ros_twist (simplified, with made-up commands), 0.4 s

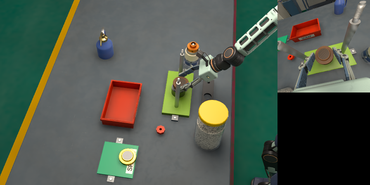R 611 -55 103, 70 11 -71, 14 -99 -1, 73. Camera 444 967 1416, 21 -56 -80, -95 -30 -4

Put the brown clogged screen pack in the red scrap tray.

twist: {linear: {x: -0.072, y: -0.025, z: 0.137}, angular: {x: 0.00, y: 0.00, z: 0.00}}
gripper: {position: 0.064}
